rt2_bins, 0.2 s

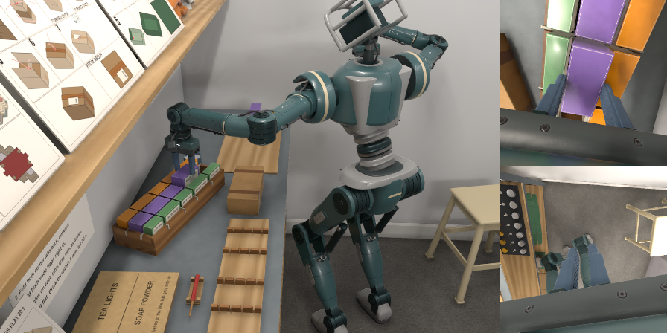R 369 -274 251, 1 -1 -100, -27 -96 1, 15. L 138 668 129, 0 0 -100, 79 61 0, 49. Base. Camera -1243 1093 943, 78 -38 -49, -45 -89 -3

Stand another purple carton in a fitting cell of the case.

0 128 128 128 128 128 128 221 128 128 117 127 128 128 163 128 128 128
